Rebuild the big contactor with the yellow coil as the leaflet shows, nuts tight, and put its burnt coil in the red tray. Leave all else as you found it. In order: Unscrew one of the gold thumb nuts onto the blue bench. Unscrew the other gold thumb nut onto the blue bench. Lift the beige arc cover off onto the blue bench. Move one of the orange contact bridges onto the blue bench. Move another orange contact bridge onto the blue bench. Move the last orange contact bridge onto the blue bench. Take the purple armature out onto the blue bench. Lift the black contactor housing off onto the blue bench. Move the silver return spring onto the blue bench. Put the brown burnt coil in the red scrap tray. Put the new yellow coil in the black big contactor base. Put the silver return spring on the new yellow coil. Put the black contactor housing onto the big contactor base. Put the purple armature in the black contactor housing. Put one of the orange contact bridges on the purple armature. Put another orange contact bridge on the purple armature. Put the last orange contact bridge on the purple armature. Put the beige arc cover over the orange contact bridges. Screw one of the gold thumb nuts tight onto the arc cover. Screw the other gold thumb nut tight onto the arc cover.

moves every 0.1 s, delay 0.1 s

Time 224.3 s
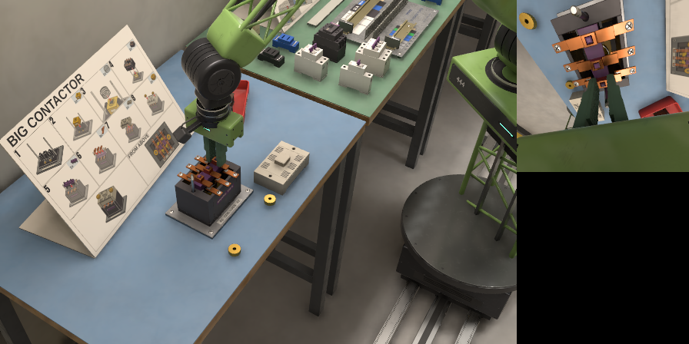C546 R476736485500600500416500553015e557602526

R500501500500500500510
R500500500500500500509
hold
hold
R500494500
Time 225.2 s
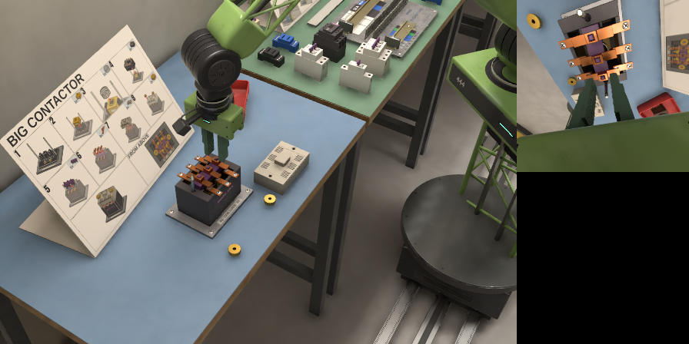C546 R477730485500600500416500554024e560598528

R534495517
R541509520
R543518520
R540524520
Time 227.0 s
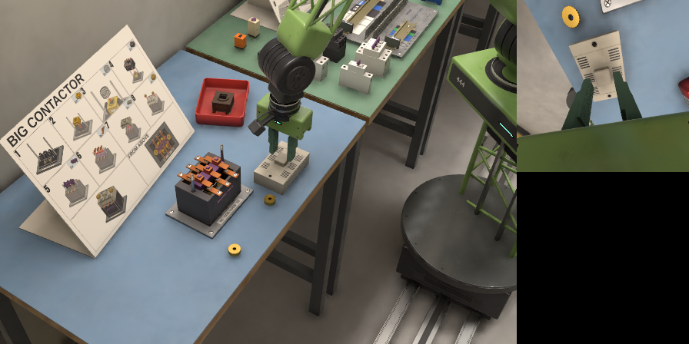C546 R512747502500600500416500554034e570588532

R500511501
R500510500
R500507500
R500504500
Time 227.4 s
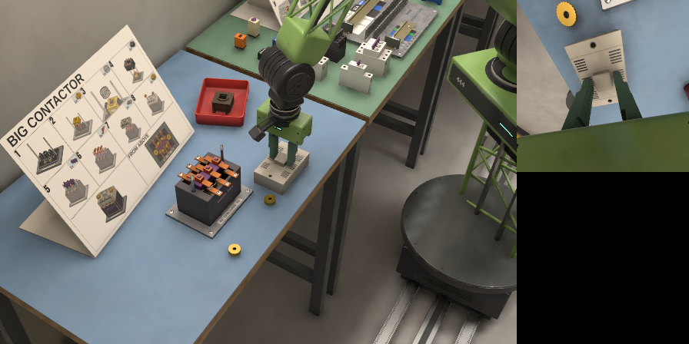C546 R512751502500600500416500554034e568591531

hold
hold
R500499500500500500478
hold
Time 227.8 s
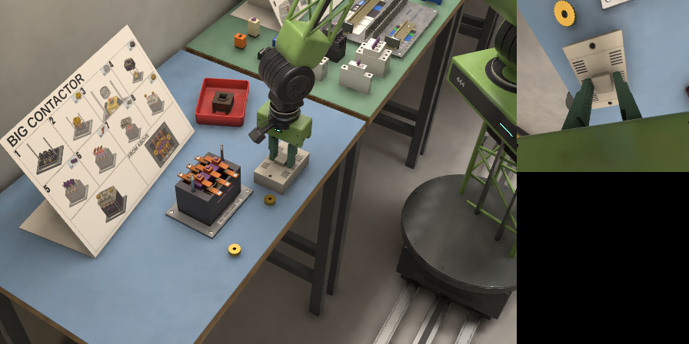C546 R512752502500600500416500553034e567591531

hold
hold
hold
hold
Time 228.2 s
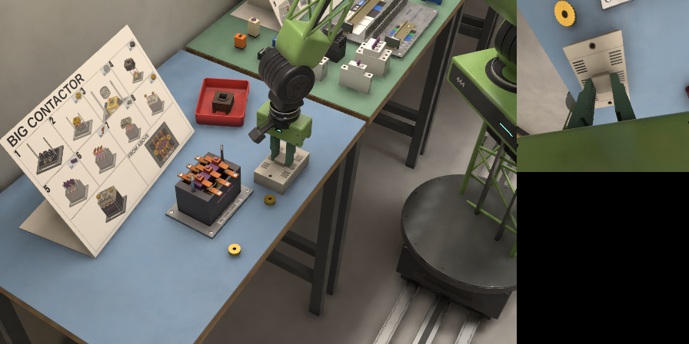C546 R512752502500600500416500553026e567591531

hold
hold
R500487500
R500473499
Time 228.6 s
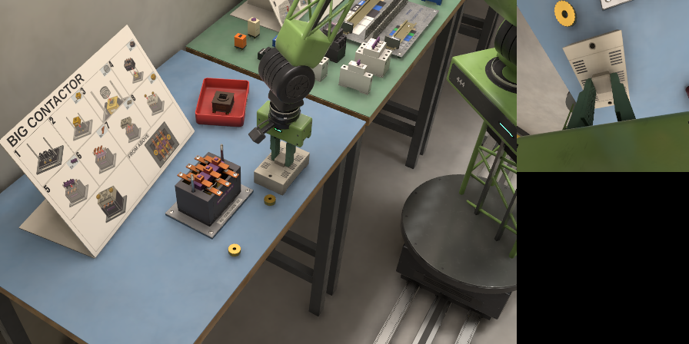C546 R512752502500600500416500553025e567591531

R498458498
R494451496
R488449493
R481452489
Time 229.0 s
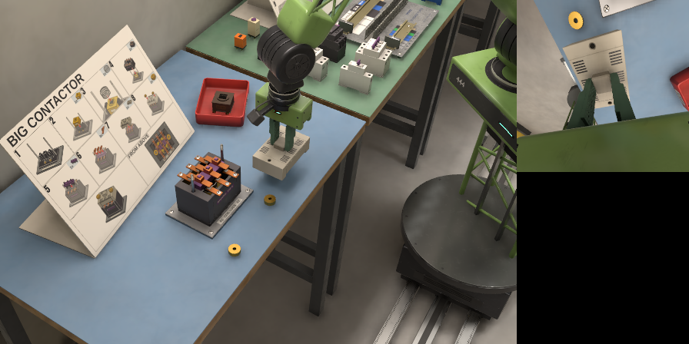C546 R511736501500600500416500553025e576583535

R473459484
R467464481
R462472477
R459479475
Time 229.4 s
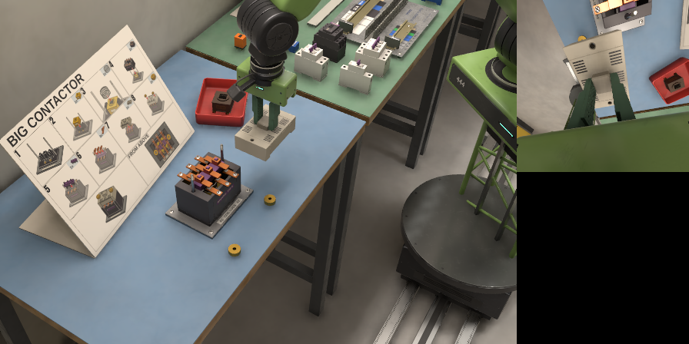C546 R500718495500600500416500553025e579581536

R457487474
R457494474
R461502477
R468508481
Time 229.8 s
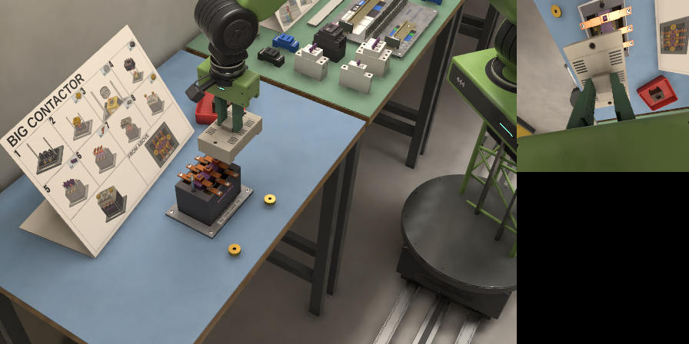C546 R482712484500600500416500553025e570589531

R480510488
R491510494
R498505498
hold
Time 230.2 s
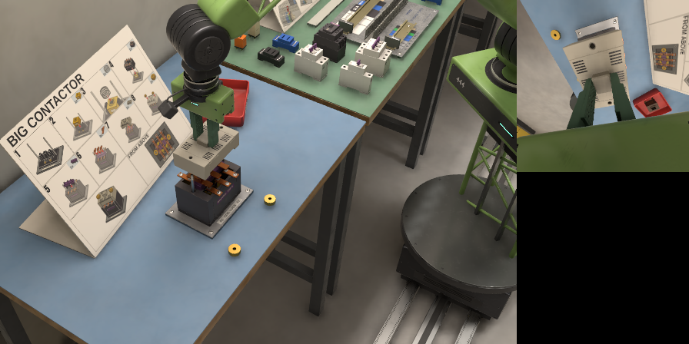C546 R472716479500600500416500554025e562597526

R500499500
hold
hold
hold
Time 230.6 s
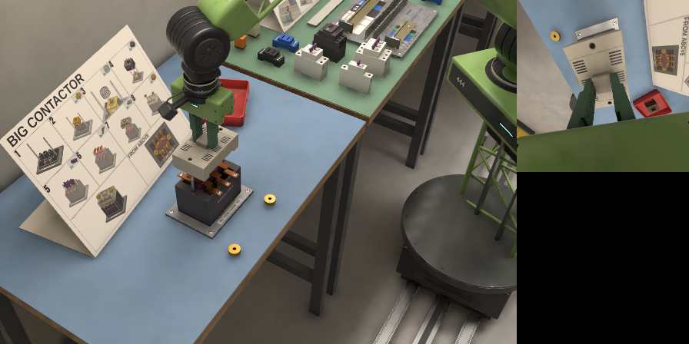C546 R472716479500600500416500554025e562598526

R500503500
R500508500
R500511500
R500512500
R500518500
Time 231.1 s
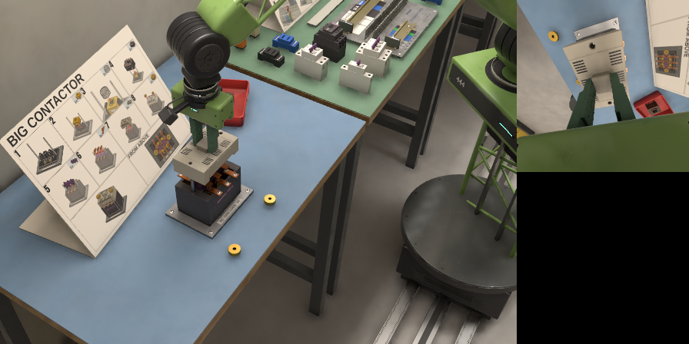C546 R472719479500600500416500554025e561599526

R500525500
R500523500
R500514500
R500504500
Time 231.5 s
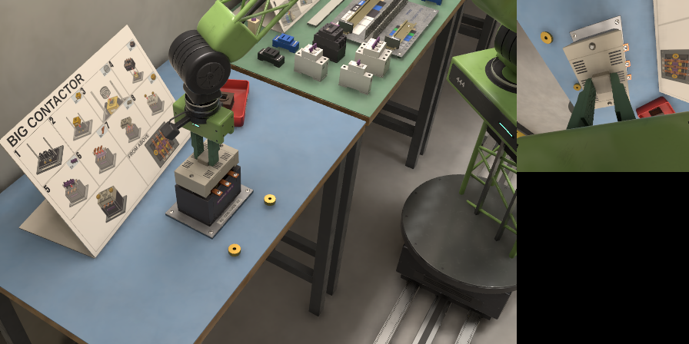C546 R472729478500600500416500553025e558602524

R500501500
hold
hold
R500501500500500500510
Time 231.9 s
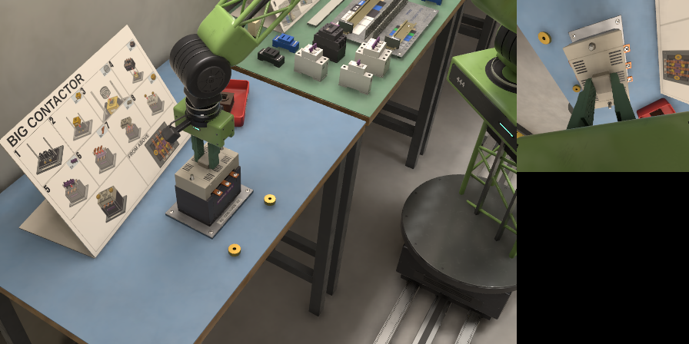C546 R472730479500600500416500553025e557603524

R500500500500500500509
hold
hold
R500498500
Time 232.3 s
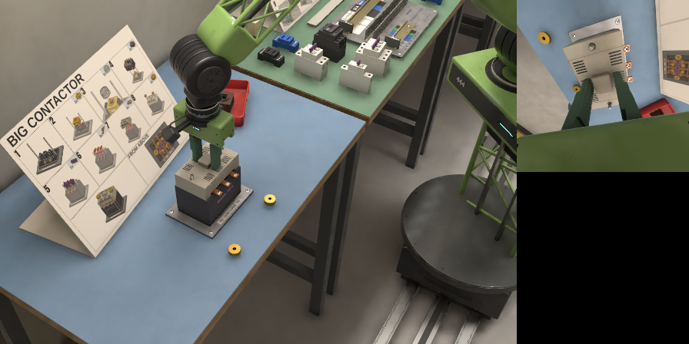C546 R472730479500600500415500553034e557603524

R500492499
R502486497
R507485485
R512489472500499500500
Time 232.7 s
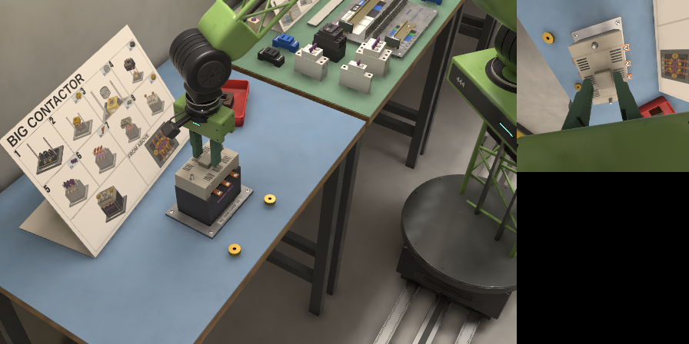C546 R473726477500600500416500554034e559602524

R517498460500497500500
R519507456500496500500
R518518455500496500500
R517527459500495500500
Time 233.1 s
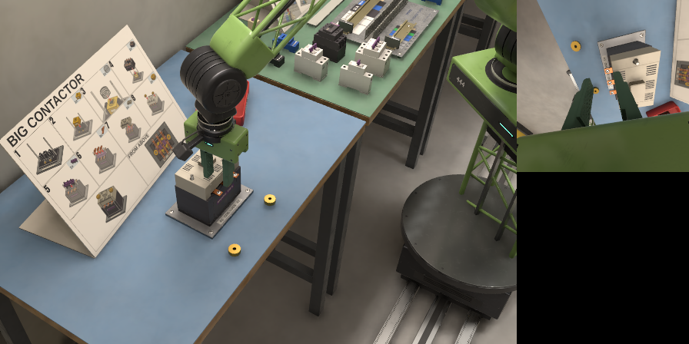C546 R480726460500600500413500550034e563602516

R514536467499495500500
R511542474499495500500
R507544482500496500500
R504542489500497500500
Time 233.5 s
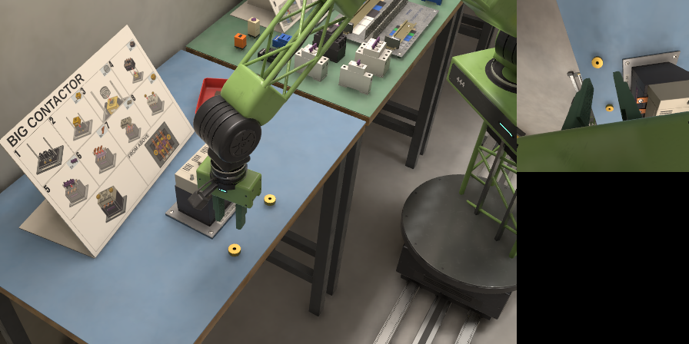C546 R485742447500600500410500543034e562611504

R502533496
R501522499
R501510500
R500504500
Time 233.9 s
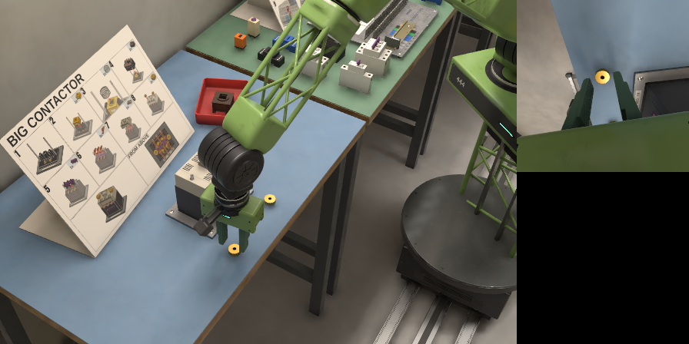C546 R486755445500600500409500542034e558618499

hold
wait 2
R500502500
R501506500
R501510500
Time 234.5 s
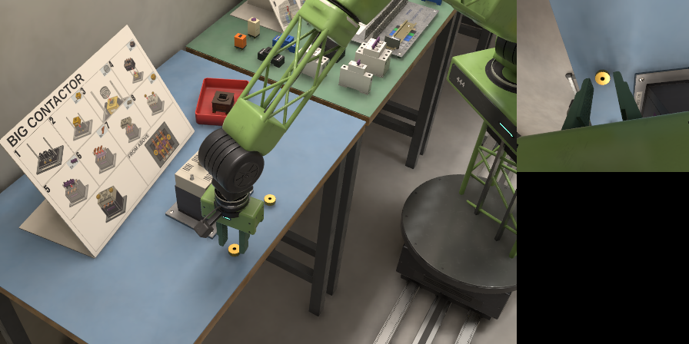C546 R486756445500600500409500542034e557619499

R500511500
R499510500
R500507500
R500504500
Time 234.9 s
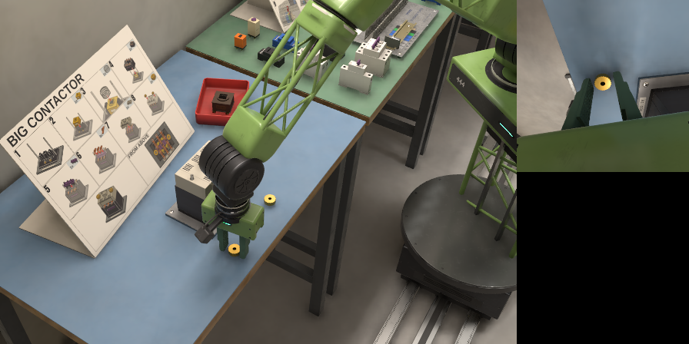C546 R486760445500600500409500542034e556621498

hold
R500500500500500500478
hold
hold
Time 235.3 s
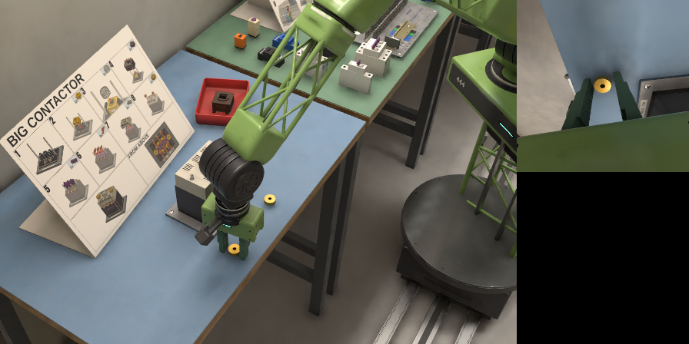C546 R486761445500600500409500542034e556622498

hold
hold
hold
hold
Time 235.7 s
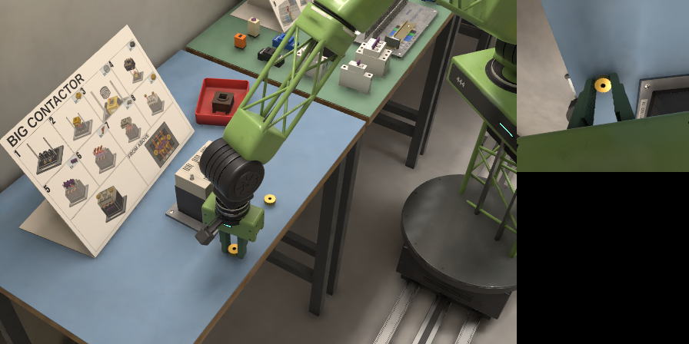C546 R486761445500600500409500542025e556622498

hold
R499488501500491500500
R499476502500481500500
R497466504500471500500
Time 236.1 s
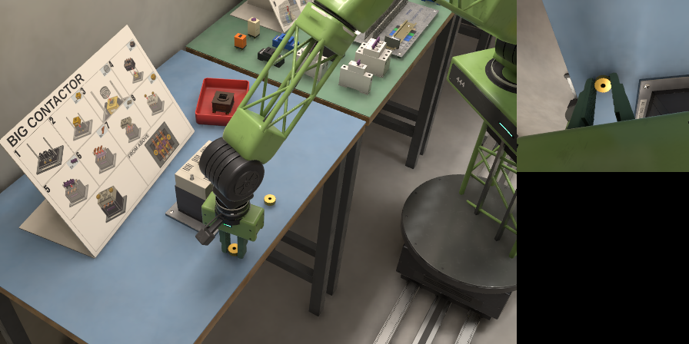C546 R486759445500600500407500537024e556621498

R494465505500464500500
R493467508500461500500
R492469509500461500500
R490472510500461500500
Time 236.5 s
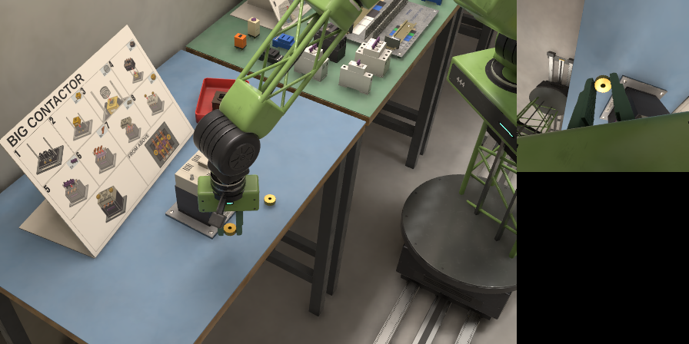C546 R484745447500600499401500488024e560614503

R489475511501462500500
R489476513501462500500
R488476513500461500500
R486478515500461500500
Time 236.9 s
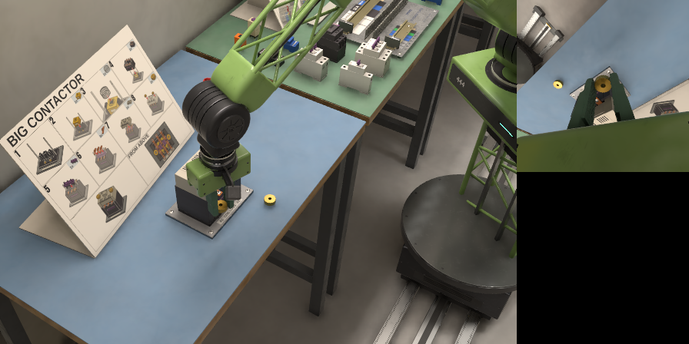C546 R480733452500600500423500436024e560609508

R485480516500462500500
R484481518500462500500
R482483520500462500500
R481489520500465500500
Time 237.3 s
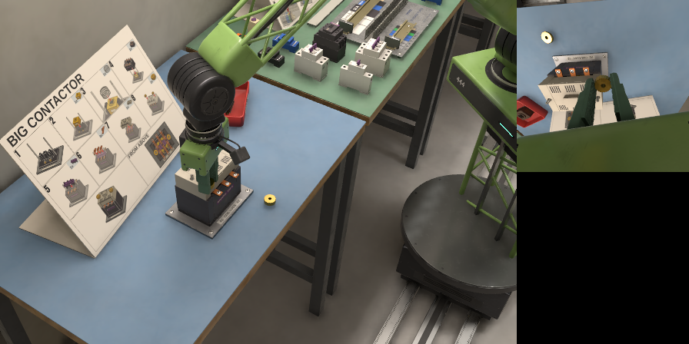C546 R473724459500600500471500404024e559607514

R482499518500469500500
R486507515500475500500
R493510508500483500500
R498509503500491501500
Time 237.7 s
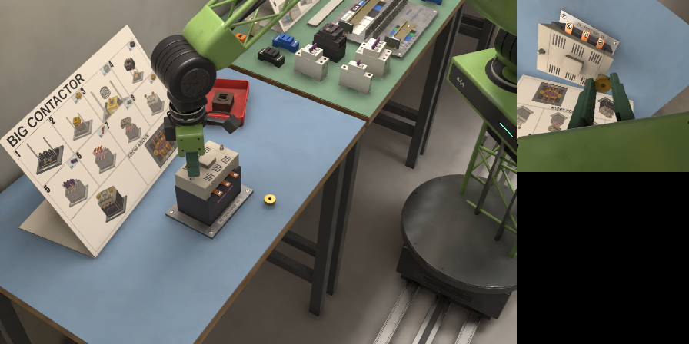C546 R467722466500600500513500401024e555608518

hold
R500501500500499500500
hold
hold
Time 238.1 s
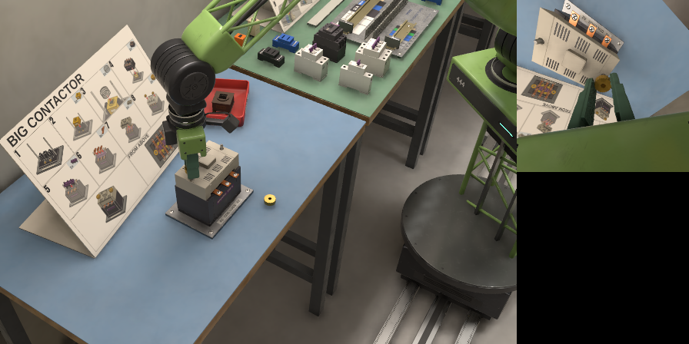C546 R466725468500600500525500403024e555608518

hold
R500503500
R500506501
R500506500
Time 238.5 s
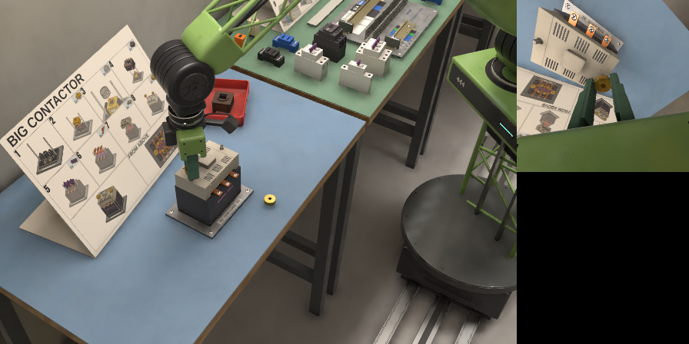C546 R466726468500600500525500403024e555609518

R500505500
R500505500
R500505500
R500503500
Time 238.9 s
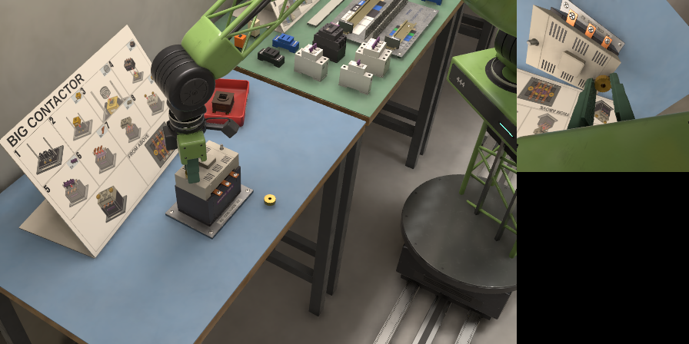C546 R465729468500600500525500403024e554610518

hold
hold
R500501500500517500500
R500501500500535500500
R500501500500541500500
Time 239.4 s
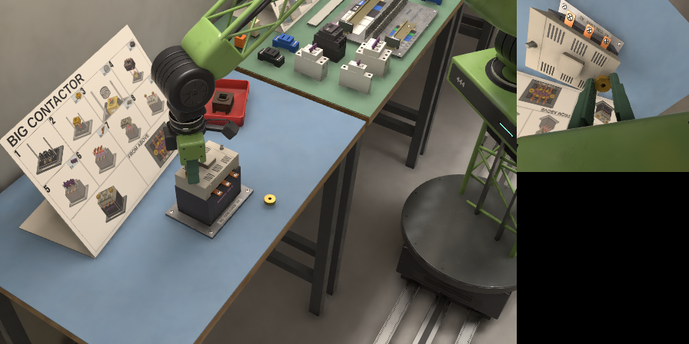C546 R466729468500600500516500401024e554610518

R500501501500542500500
R500501501500542500500
R500501501500542500500
R500501501500542500500
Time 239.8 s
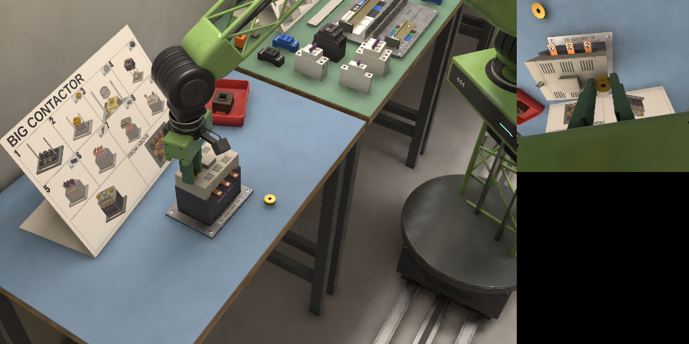C546 R465729467500600500456500410024e554610518

R500501501500542500500
R500501501500542500500
R501501501500542500500
R501501501500542500500
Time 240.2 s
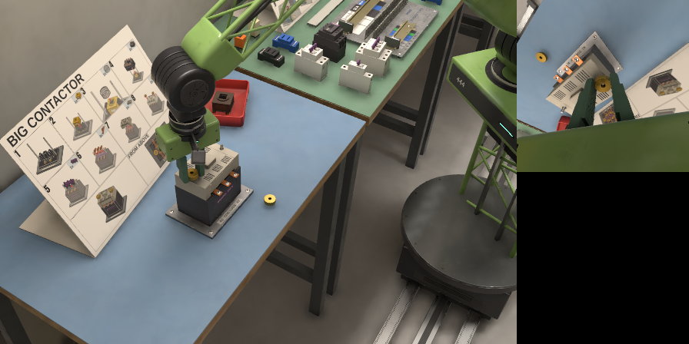C546 R465729467500600500412500452024e554610518

R501501502500542500500
R501501502500542500500
R501501502500542500500
R501501502500542499500
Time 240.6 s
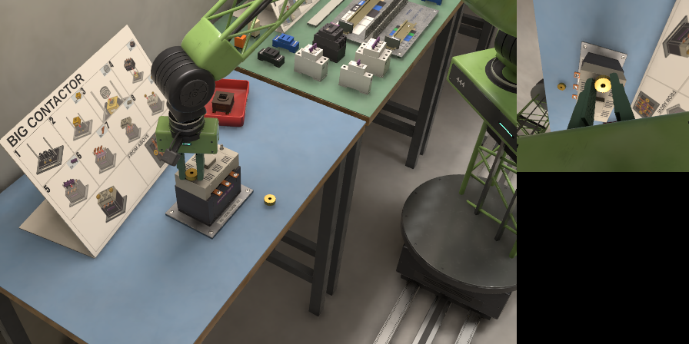C546 R465729467500600500401500512024e554610518

R501501502500542499500
R502501502500543500500
R502501501500543499500
R502501501500542499500
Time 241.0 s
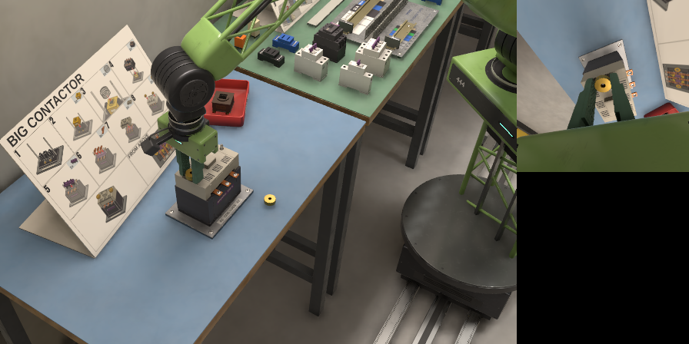C546 R465729467499600500427500568024e554610518

R502501502500542499500
R502501501500542499500
R502501501500542499500
R502501501500542499500
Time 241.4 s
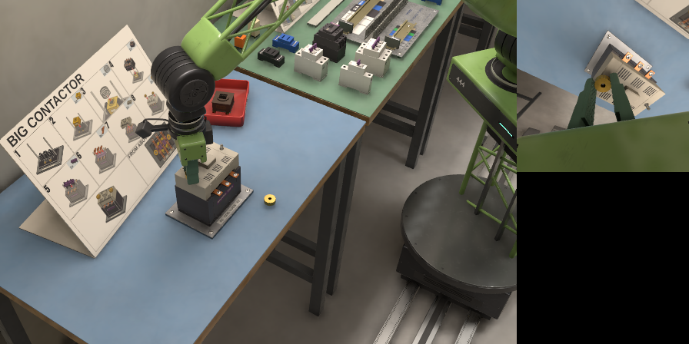C546 R465729468499600500480500598024e554610518

R502501501500542499500
R502501501500542499500
R502501500499542499500
R502501500499542499500
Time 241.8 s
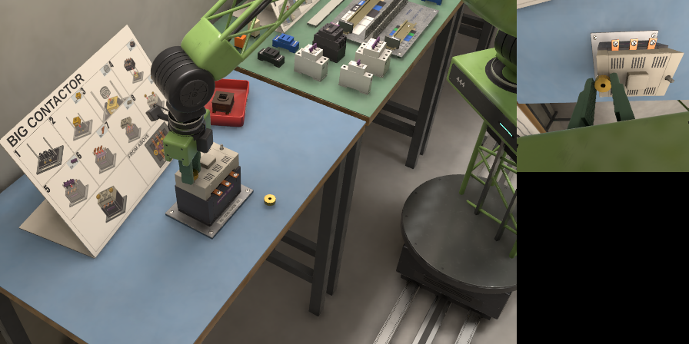C546 R465729468499600500541500591024e554610518

R502501500500542500500
R502501500500542500500
R502501500500542499500
R502501500500542499500
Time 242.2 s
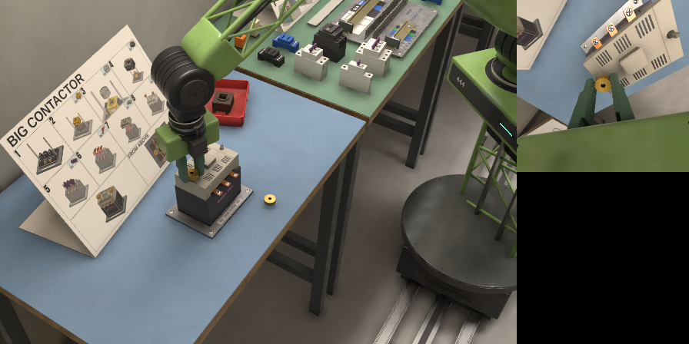C546 R465729468500600500586500551024e554610518

R501501500499542500500
R501501500499542500500
R501501500500542500500
R501501500500538500510
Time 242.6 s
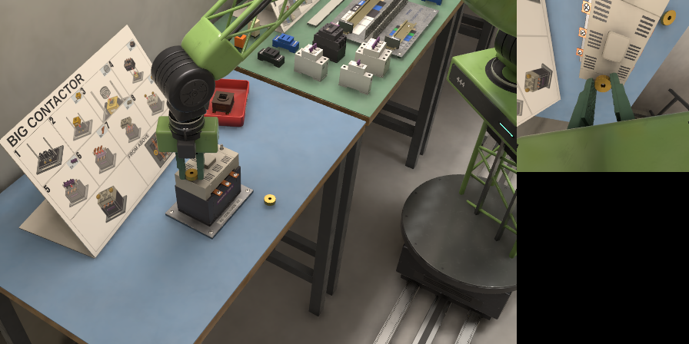C546 R465729468500600500600500491024e554610518

R501501500500511500508
R500500500500480500500
R500499499500464500500
R500500500500460500500
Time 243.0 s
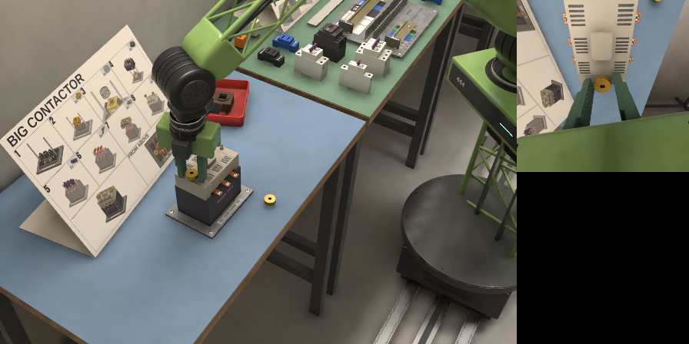C546 R466729468500600500597500475032e554610518

R500500500500459500500
R500500500500460500500
R500500500500460500500
R500500500500460500500
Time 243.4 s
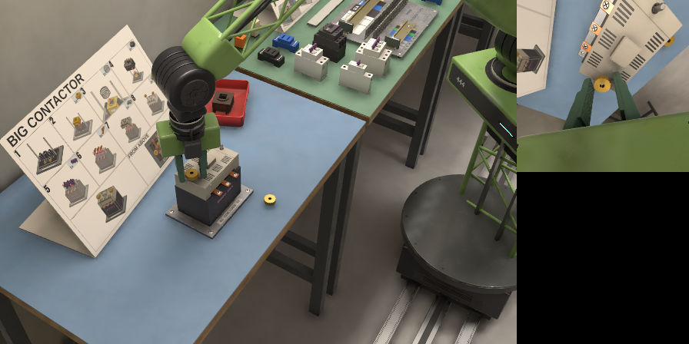C546 R466729468500600500594500534032e554610518

R500500500500460500500
R500500500500459500500
R500500500500459500500
R500500500500460500500
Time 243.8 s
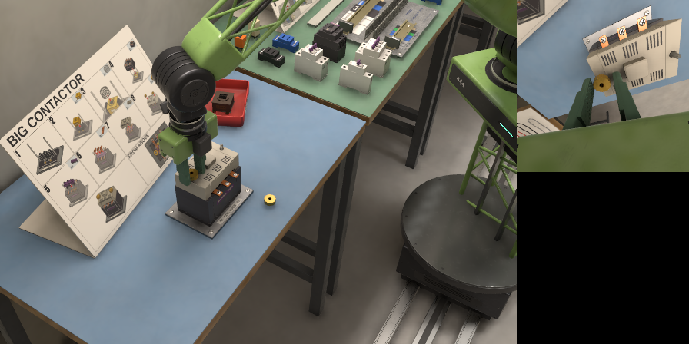C546 R466729468500600500564500577032e554610518

R500500500500460500500
R500500500500460500500
R500500500500460500500
R500500500500460500500
